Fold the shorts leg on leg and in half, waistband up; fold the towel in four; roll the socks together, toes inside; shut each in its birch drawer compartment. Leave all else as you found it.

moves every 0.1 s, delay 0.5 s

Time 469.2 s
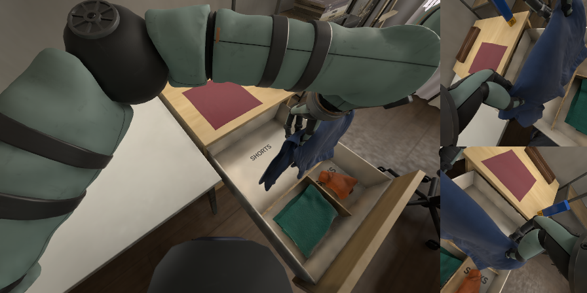C557 R586574327518594472450533580005t505523604i518540605m503542607e627526258 L550575303508594468523467409002t516471605i518456606m501458606e476521291 E500542

R502516497498499499500 L504516495e506521501
R503515498 L504515495499498500500e506525501
R503515497499499499500 L503515496498498499500e506521500
R502512497499498498500 L503513495498498499500e505519499
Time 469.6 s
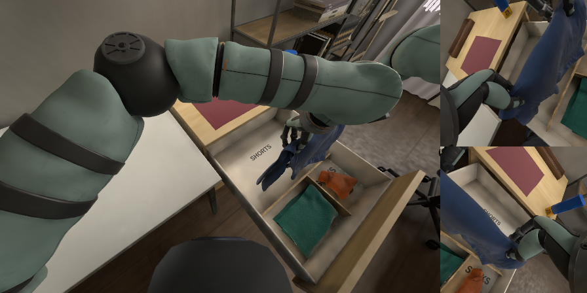C557 R588584327520593470448536578005t505523604i518540605m503542607e627529259 L552584302510593466526464410002t516471605i518456606m501458606e478526291 E500542

R501507497 L501506496e504514499
L500501497
R499497499
hold
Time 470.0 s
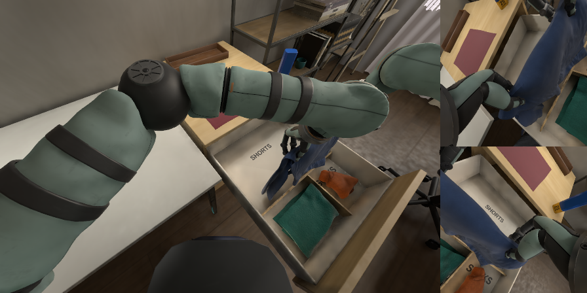C557 R589591326521593468448538576005t505523604i518540605m503542607e628532259 L554591300512592463529462412002t516471605i518456606m501458606e481534291 E500542

hold
hold
hold
hold
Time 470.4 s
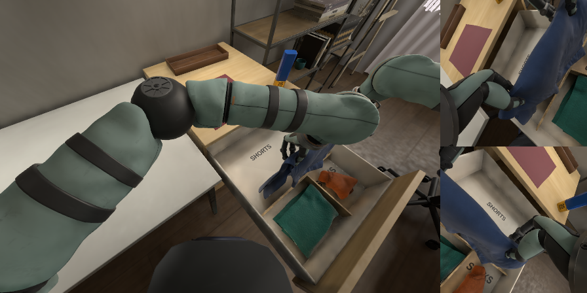C557 R590594326523592468447539576005t506523604i518540605m503542607e628533259 L555594299513592463530461413002t516471605i518456606m501458606e481538291 E500542

hold
hold
hold
hold
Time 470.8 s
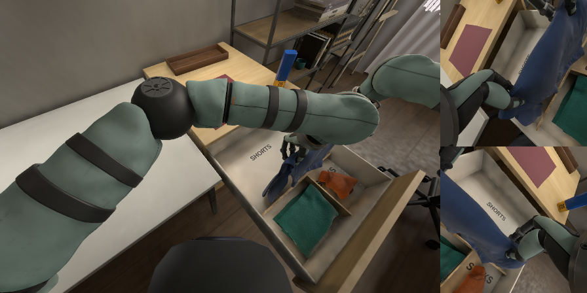C557 R590594326523592468447539576005t506523604i518540605m503542607e628533259 L555594299513592463530461413002t516471605i518456606m501458606e481538291 E500542

hold
hold
hold
hold
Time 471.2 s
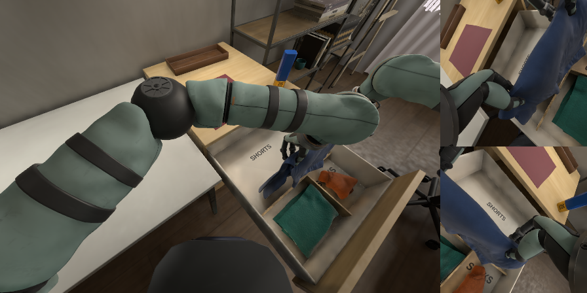C557 R590594326523592468447539576005t506523604i518540605m503542607e628533259 L555594299513592463530461413002t516471605i518456606m501458606e481538291 E500542

hold
hold
hold
hold
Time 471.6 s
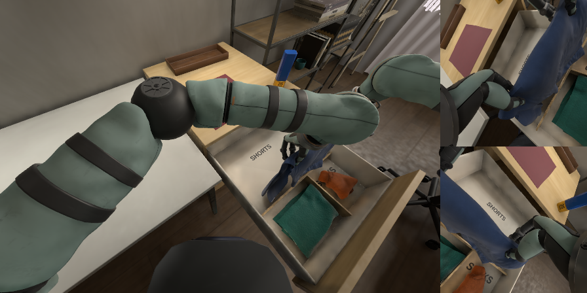C557 R590594326523592468447539576005t506523604i518540605m503542607e628533259 L555594299513592463530461413002t516471605i518456606m501458606e481538291 E500542

hold
hold
hold
hold
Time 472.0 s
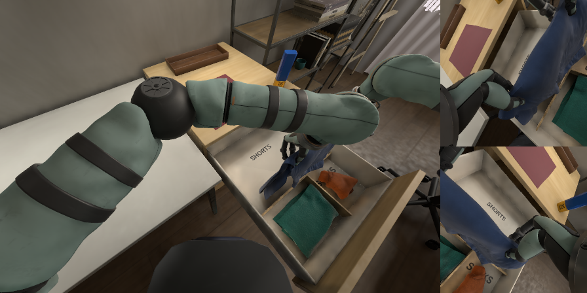C557 R590594326523592468447539576005t506523604i518540605m503542607e628533259 L555594299513592463530461413002t516471605i518456606m501458606e481538291 E500542

hold
hold
hold
hold
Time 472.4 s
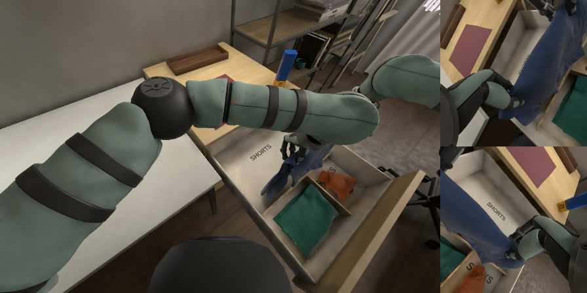C557 R590594326523592468447539576005t506523604i518540605m503542607e628533259 L555594299513592463530461413002t516471605i518456606m501458606e481538291 E500542

hold
hold
R499503496498500499500 L499503496499500500500
R500508493 L499508493498500499500
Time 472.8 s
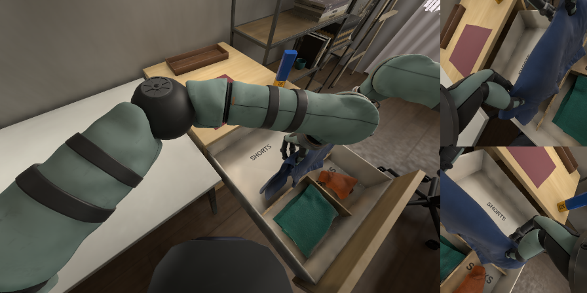C557 R590594326523592468447539576005t506523604i518540605m503542607e628533259 L555594299513592463530461413002t516471605i518456606m501458606e481538291 E500542

R500510492498500499500 L499510493497500499500
R499509493497500498500 L498510494497500499500
R498509495497500498500 L498510495498500499500
R498510497498500498500 L498510497498500499500
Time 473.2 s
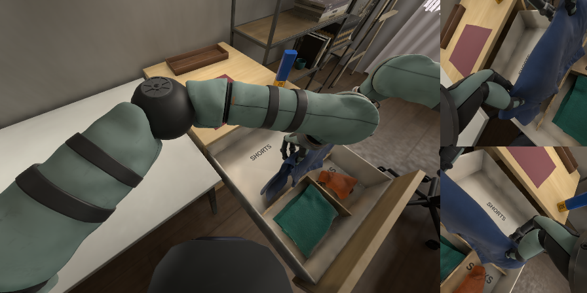C557 R590595325523592467447540575005t506523604i518540605m503542607e628533260 L555595299513592462530460413002t516471605i518456606m501458606e481538291 E500542

R498510499498500499500 L498511498498500499500
R498510500 L498511500498500499500
R497511503499500499500 L496511503
R495511505 L495511505499499500500
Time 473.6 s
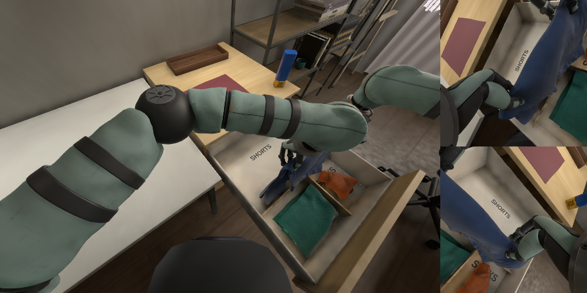C557 R590600323525590464448544574005t506523604i518540605m503542607e628534260 L555600297514590459529457415002t516471605i518456606m501458606e481542292 E500542

R493510507 L493511507
R493510508 L493511508
R494510509 L493510509500499499500
R493510509e491507514 L493510509
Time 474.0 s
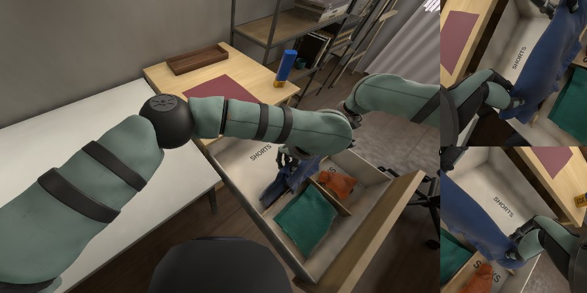C557 R589606324526589462449546573005t506523604i518540605m503542607e626537263 L554606297515589457529454416002t516471605i518456606m501458606e480546292 E500542

R493510509 L492510509500499500500
R493509509 L492510509500498500500
R492508510 L492509510501498500500
R492508511 L492508511
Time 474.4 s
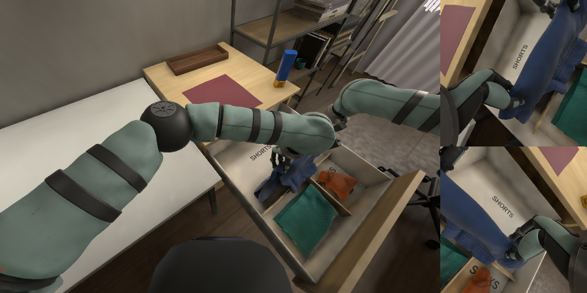C557 R587611327526589462449546572005t506523604i518540605m503542607e624541267 L552611301516588456530453417002t516471605i518456606m501458606e478550293 E500542

R492508511 L491508511501499500500
R492508511 L491508511501499500500
R492508511501500500500 L492509511501498501500
R492508511 L492509511
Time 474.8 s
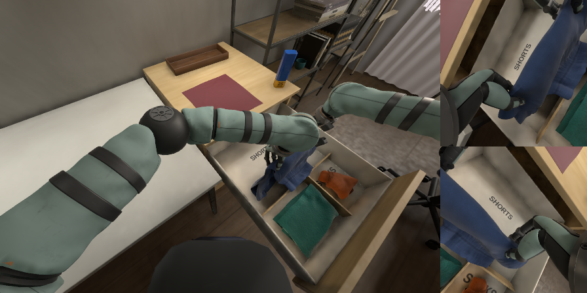C557 R584616332526588462449547572005t506523604i518540605m503542607e620544272 L549616306517589457532453417002t516471605i518456606m501458606e476553293 E500542

R492508510501500501500 L492508510501499500500
R493508509 L492508509501499500500
R493508509502500500500 L492509509501499501500
R493508509502500500500 L493508509501499501500
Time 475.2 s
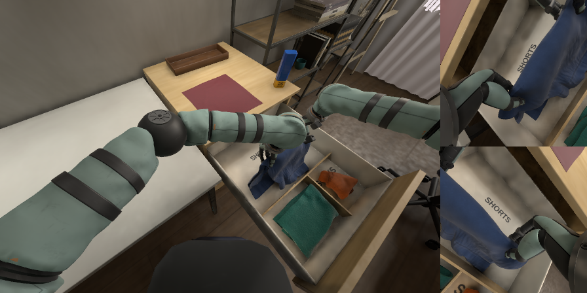C557 R581621337526589462449546573005t506523604i518540605m503542607e616548277 L546621311517589458534455418002t516471605i518456606m501458606e474556293 E500542

R493508508501500501500 L493508508502499500500
R494507508501500501500 L493508508502499500500
R494507508502500501500 L493507508
R494507508 L494507508501499501500
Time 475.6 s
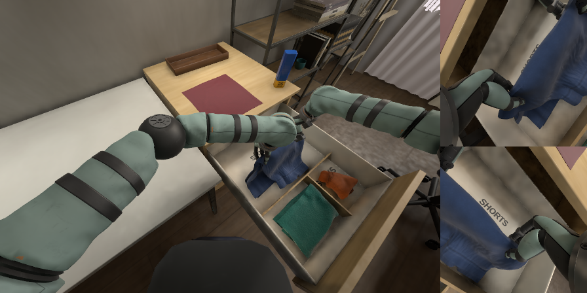C557 R578626342525589463449545573005t506523604i518540605m503542607e612552280 L543626316516590459536456418002t516471605i518456606m501458606e473559293 E500542

R494507507 L494507507
R494507507501500500500 L494507507502499501500
R494506507502500501500 L494507507
R494506506502500501500 L494507506
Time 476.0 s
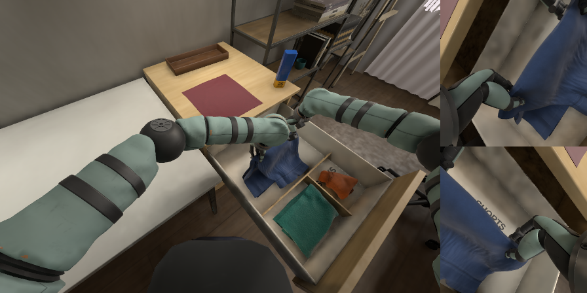C557 R575630346524590465448543574005t506523604i518540605m503542607e608556283 L540630320516591461537457417002t516471605i518456606m501458606e473561293 E500542

R495506506 L494506506501500501500
R495506506501500500500 L494506505502499501500
L496503503
hold
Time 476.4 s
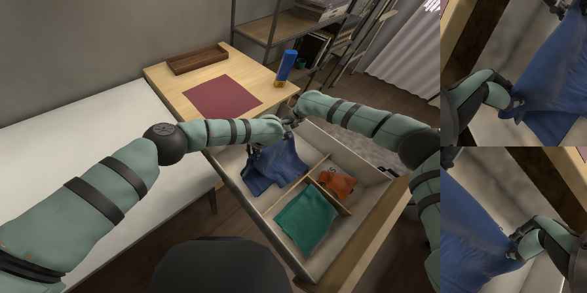C557 R573634350523591466448541575005t506523604i518540605m503542607e604559285 L538634324515591462539459417002t516471605i518456606m501458606e473564292 E500542

R499497499
hold
hold
hold
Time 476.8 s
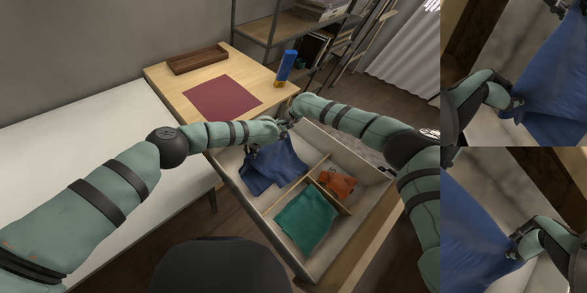C557 R571637353522592467448540575005t505523604i518540605m503542607e601562287 L536637327515592464540461417002t516471605i518456606m501458606e474565291 E500542

R497499501501500501500 L497499501
R496499504502500502500 L496500504501500501500
R495500505502500502500 L495500505502500502500
R495500506503500502500 L495500505503500502500
R495500506503500502500 L495501505503501502500
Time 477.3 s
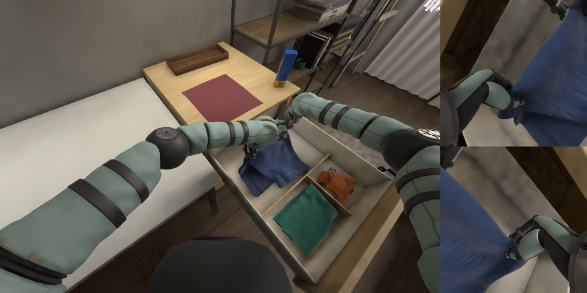C557 R571637353522592467448540575005t505523604i518540605m503542607e601562287 L536637327515592464540461417002t516471605i518456606m501458606e474565291 E500542

R495501505503500501500 L494502505503501502500
R494502505503500502500 L494502505503500502500
R495502506503500502500 L494502505503500502500
R495502505504500502500 L494503505503500502500
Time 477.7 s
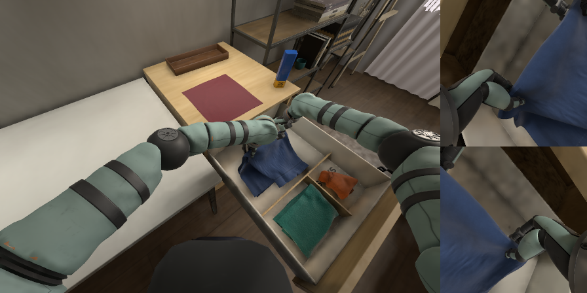C557 R569638356519594470446535577005t505523604i518540605m503542607e599564287 L534638330513593467541464416002t516471605i518456606m501458606e474566290 E500542

R494503505504500502500 L494504505503500502500
R494504505503500503500 L494504505504500502500
R494504505503500503500 L493504505504500502500
R494504505504500502500 L494505504503500502500
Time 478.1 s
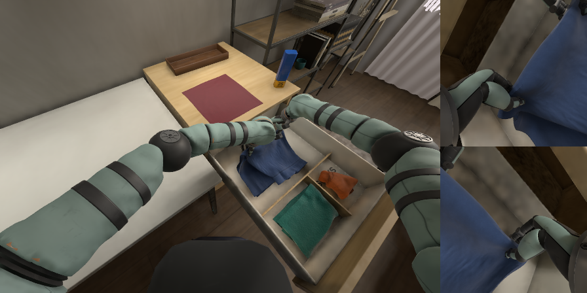C557 R567640359517595474445531578005t505523604i518540605m503542607e597566288 L532640333509595470541469414002t516471605i518456606m501458606e475566290 E500542

R496505504504500502500 L495506503503500502500
R497505502504500502500 L496505502503500502500
R497505501503500502500 L497505501504500502500
R498505500503500502500 L497505500503500502500
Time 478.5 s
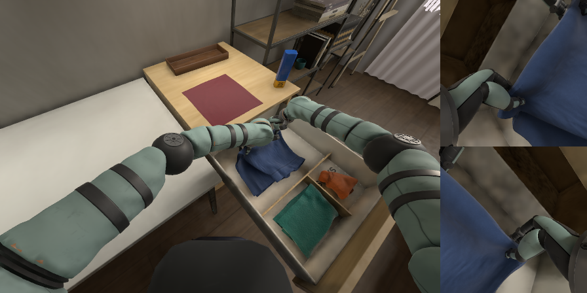C557 R565643362513597479444524579005t505523604i518540605m503542607e595569288 L530643336506597475542475413002t516471605i518456606m501458606e477568289 E500542

R498505499503500502500 L497505499503500502500
R498506499503500502500 L499506498503500502500
R499505499502500502500 L498505498503500502500
R499502499 L498502498
